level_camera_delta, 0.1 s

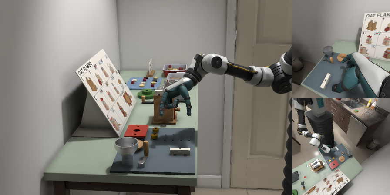R 84 480 1257, -5 76 -65, -100 1 8, 56, tips 15 -2 124, 15 95 125, 6 44 74, -10 40 66, -22 39 60. Base. Camera 609, -1 32 95, 100 4 0

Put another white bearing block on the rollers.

R508525451494502501499t500500500i500500500m500500500r500500500l500500500 B500500500
